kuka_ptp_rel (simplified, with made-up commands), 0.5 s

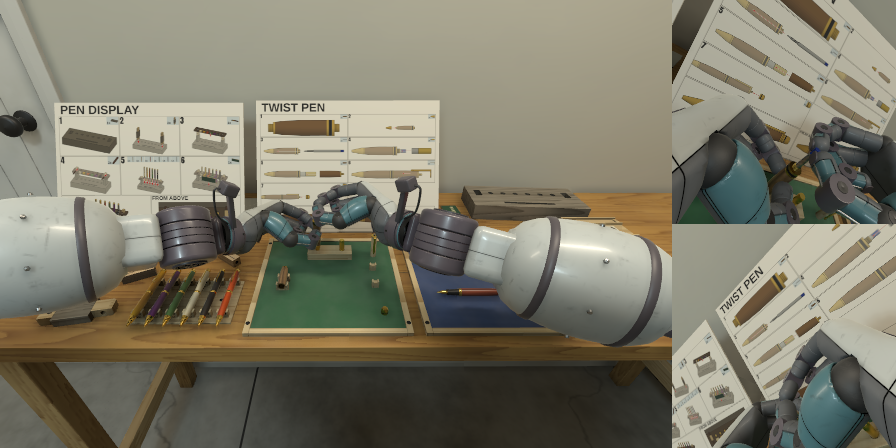R joints 106 47 -78 113 17 -27 142, 806 43 112, 17 95 -25, 98 -18 0, 0, tips 25 47 133, 28 67 136, 9 55 80. L joints 124 53 -101 110 36 -16 131, 808 34 55, 8 -91 -40, -99 -13 10, 3, tips 24 -41 133, 27 -71 135, 9 -56 79. Torso joints 276. Base. Head 0 32. Camera 268 0 420, 84 0 -53, 0 -100 0

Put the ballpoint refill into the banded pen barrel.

R: PTP_REL {A1 -1.85, A2 -0.32, A3 0.70, A4 -0.51, A5 -1.36, A6 0.47, A7 -0.10}
L: GRIP(0.0)
